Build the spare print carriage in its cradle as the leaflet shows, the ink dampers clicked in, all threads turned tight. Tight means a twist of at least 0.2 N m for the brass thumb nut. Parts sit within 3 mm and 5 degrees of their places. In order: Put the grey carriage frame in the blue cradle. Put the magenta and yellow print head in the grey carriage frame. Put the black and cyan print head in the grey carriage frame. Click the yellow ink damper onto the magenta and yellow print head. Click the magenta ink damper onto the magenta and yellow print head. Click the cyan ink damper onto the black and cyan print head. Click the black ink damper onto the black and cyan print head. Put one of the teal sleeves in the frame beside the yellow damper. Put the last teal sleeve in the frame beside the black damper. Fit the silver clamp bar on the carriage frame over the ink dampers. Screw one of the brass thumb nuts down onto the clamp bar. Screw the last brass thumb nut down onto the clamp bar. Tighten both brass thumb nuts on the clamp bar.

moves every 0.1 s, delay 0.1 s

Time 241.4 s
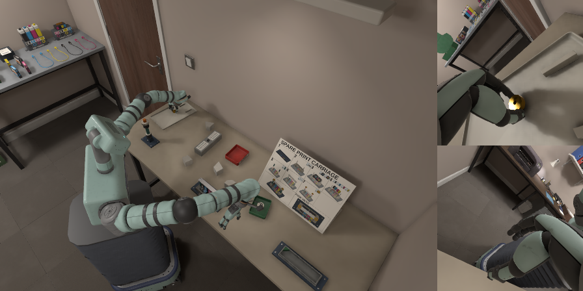C547 R510784395500600500417500445063t513502605i518577606m503577605e467722375 L416823628500600500584500446012t513478604i513444605m506463559e387749566

L501458492500484500500m500500497
L502449486500480501500i500506499
L505449476500477501500t501493498i501507498
L509455464500476500500t501492498i501509498m500499498
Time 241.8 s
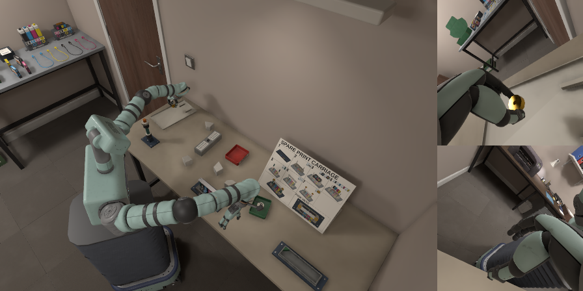C547 R510784395500600500417500445063t513502605i518577606m503577605e467722375 L417805624500600500595500470012t513478604i512443605m506463555e390740564

L512468454500476500500t501490498i502510498
L514482447499476501500t501489497i502510497
L515491443499476501500t501488497i502512497m500500499
L516497442499476500500
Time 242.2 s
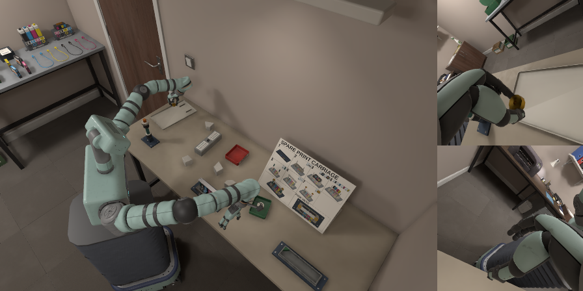C547 R510784395500600500417500445063t513502605i518577606m503577605e467722375 L423794604500600500600500506012t513477604i513444605m506462554e389732562

L515499442499476500500i501511497
L515498441499475500500
L515498441499475500500
L515499442499476500500
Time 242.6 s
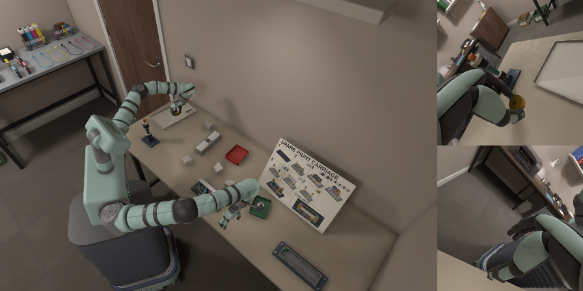C547 R510784395500600500417500445063t513502605i518577606m503577605e467722375 L431793579501600501591499542012t513477604i513444605m506462553e386732563

L516499442499476500500
L516499441499476500500
L515499441499476500500
L515499442498475500500
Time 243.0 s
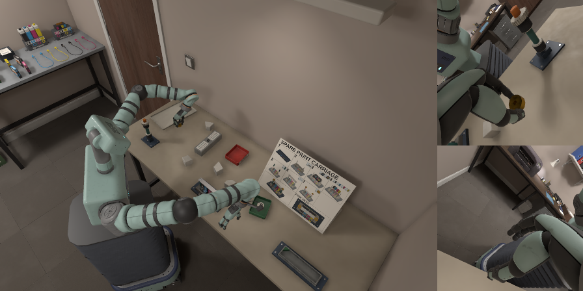C547 R510784395500600500417500445063t513502605i518577606m503577605e467722375 L438793554500600502570499571012t513477604i513444605m506462553e385737564

L516498442498475499500e505509501
L516498442499476499500e507506499
L516499441499476499500e510506498
L515499441499475499500
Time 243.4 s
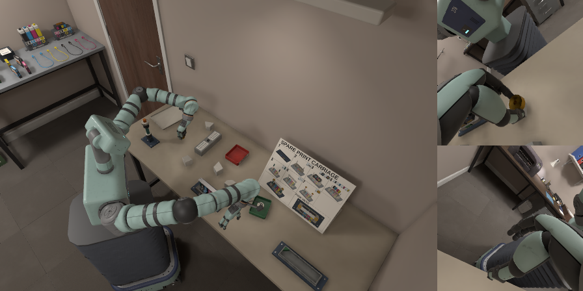C547 R510784395500600500417500445063t513502605i518577606m503577605e467721375 L445793529500600502540498591012t513477604i513444605m506462553e388739564

L515499442498475500500
L516498442498476499500
L516498442499476499500
L515499442499475499500
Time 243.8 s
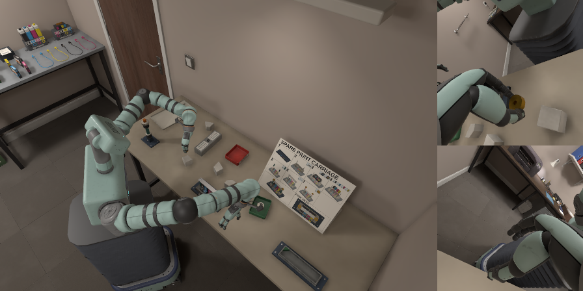C547 R510784395500600500417500445063t513502605i518577606m503577605e467721375 L452793504500600502505498600012t513477604i513444605m506462553e395742562

L515500444499476499500
L513501448498479499500
L510505460498483499500
L506508473499488499500
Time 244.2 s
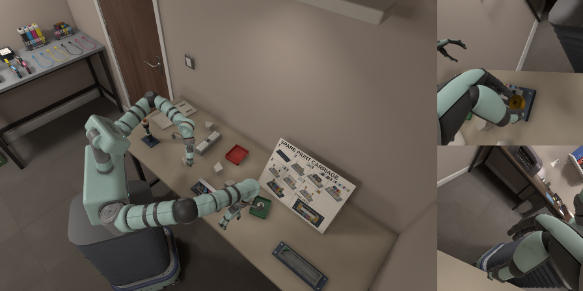C547 R510784394500600500417500445063t513502605i518577606m503577605e467721375 L459794482499600501472499596012t513477604i513444605m506462553e406742556

L502505486499494499500e509499494
Le503499498
Lt500490498i501509498
Lt500494499i501506499
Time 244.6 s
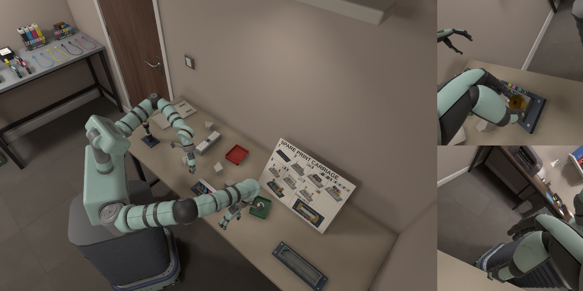C547 R510784394500600501417500445063t513502605i518577606m503577605e467722375 L460797477500600500464500593012t513477604i513444605m506462553e408742555

Lt500496499i501505499m500500501
hold
Lt500495499m500500502
L498499500i501505499
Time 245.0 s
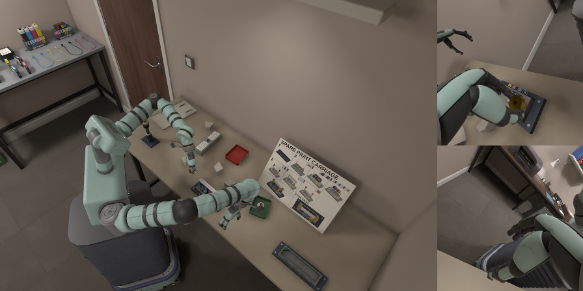C547 R510784394500600501417500445063t513502605i518577606m503577605e467721375 L460797477500600500464500593013t513478604i513444605m506462554e408742555

hold
L499499500
L499499500
hold
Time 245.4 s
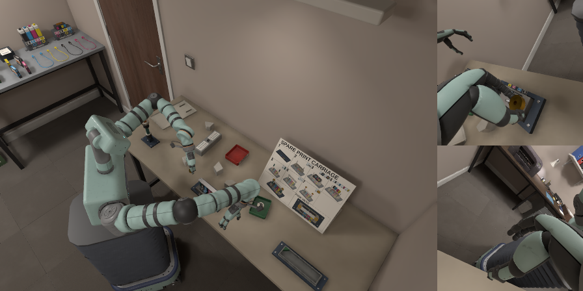C547 R510784395500600500417500445063t513502605i518577606m503577605e467721375 L460797477500600500464500593013t513478604i513443605m506462555e408742555

B501497503
B503488513
B507475527
B511462539
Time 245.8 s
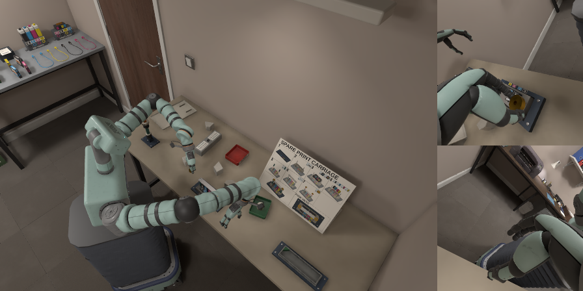C547 R514783397500600500419500441063t513502605i518577606m503577605e473722375 L460797477501600499460501592013t513478604i513443605m506462555e406742552

B514453549
B516447556
B518443559
B518444559
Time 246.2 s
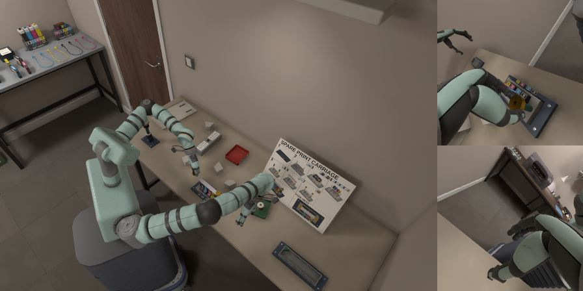C547 R533784401500600501430500429063t513502605i518577606m503577605e494722374 L467797472500600500446500584013t513478604i513443605m506462555e399742537

B516448556
B513455548
B510464538
B507476525
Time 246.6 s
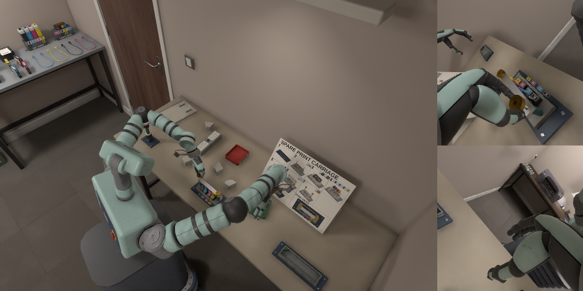C547 R548784410499600501442500419063t513502605i518577606m503577605e513721377 L472797469500600500434500575013t513478604i513443605m506462555e394742524

B504489512
hold
Lt501495499
hold
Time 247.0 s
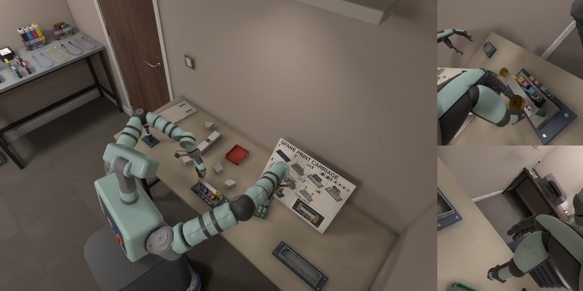C547 R549783412500600500443500418063t513502605i518577606m503577605e516721378 L472797470500600500432500573013t513478604i513443605m506462555e394742523

hold
hold
hold
hold
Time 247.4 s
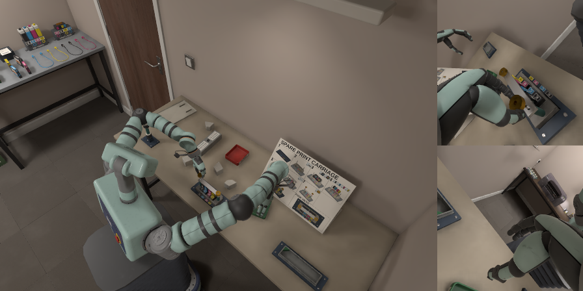C547 R549784411499600500443500418063t513502605i518577606m503577605e516722378 L472797469500600500432500573013t513478604i513443605m506462555e394742523

hold
L497504499500499500500
L497509497500498499500
L499506497
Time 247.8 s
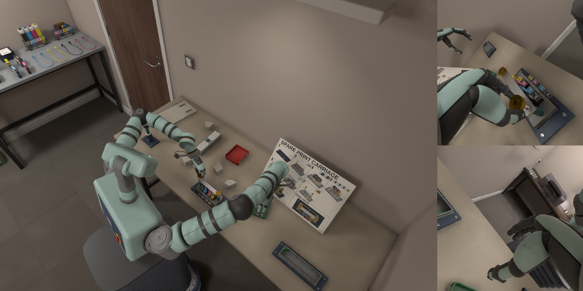C547 R549784412500600500443500418063t513502605i518577606m503577605e516721378 L472799469501600500431500572013t513478604i513443605m506462555e394743523

hold
L499499499
hold
hold
L500500500
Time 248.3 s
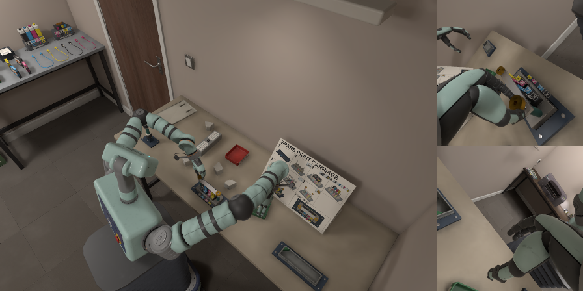C547 R549784412500600500443500418063t513502605i518577606m503577605e516721378 L472800469501600500431501572013t513478604i513443605m506462555e394743523

L500502500
L500503499
L500503499
L499502499
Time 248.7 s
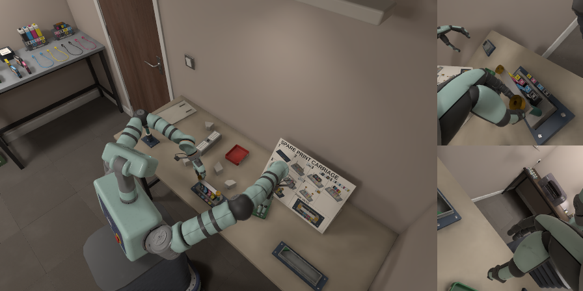C547 R549784412500600500443500418063t513502605i518577606m503577605e516722378 L472802469501600500431501572013t513478604i513443605m506462555e395744523

L499502499
L499503499
L499503499
hold
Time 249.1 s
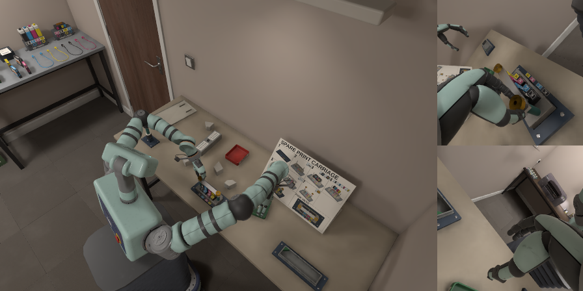C547 R549784412500600500443500418063t513502605i518577606m503577605e516721378 L472803469501600500431501572013t513478604i513443605m506462555e395745523

hold
L499499499501510500500
L499499499501522501500
L499499499501536501500
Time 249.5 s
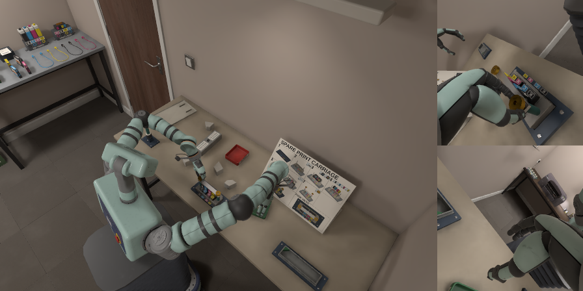C547 R549784412500600500443500418063t513502605i518577606m503577605e516722378 L472803469500600501443500582013t513478604i513443605m506462555e397746522

L499499499500549500500
L499499498500554500500t501495499i501506499
L499499498500555500500t501494499i501508498
L498499498500556500500t501492498i501509498m500500499
